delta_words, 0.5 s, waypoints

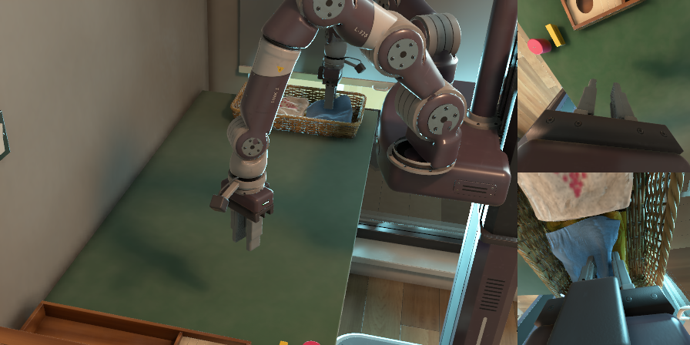R 248 907 1889, -4 99 -12, 26 13 96, 31. L -9 771 996, 0 100 0, -72 0 69, 28. Base. Camera 1744, 1 53 85, 100 -2 0

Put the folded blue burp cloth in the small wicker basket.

R right 3 up 2 away 12 tipaway 0 open 14 L right 0 tipaway 0 B500500500
